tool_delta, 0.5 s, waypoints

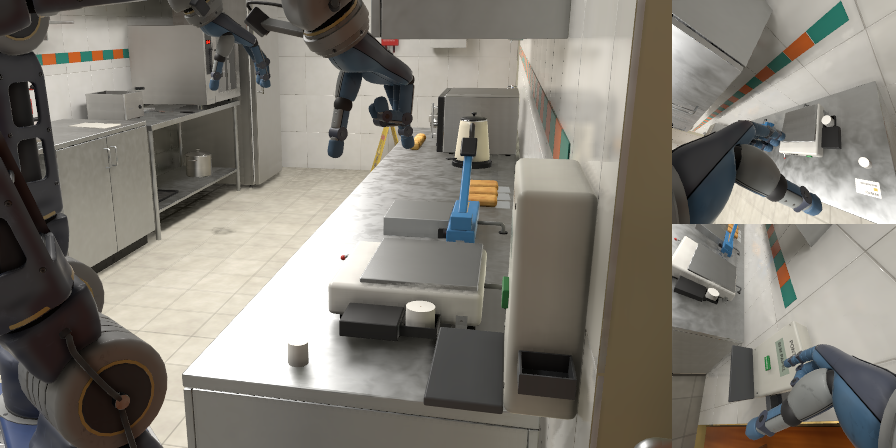R 39 119 717, 0 100 0, 85 0 53, 55, tips 13 -7 104, 13 84 105, 5 37 62, -9 34 55. L -163 91 1181, -2 100 2, -84 0 -55, 81, tips 13 7 104, 18 -87 105, 3 -88 105, -11 -89 102. Camera 625, 0 28 96, 100 1 0

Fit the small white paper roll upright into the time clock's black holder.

R587531560497504485493t500505500i500496500m500499500r500500501 L401470543502475474489t500495501i500506500m500506500r500508500
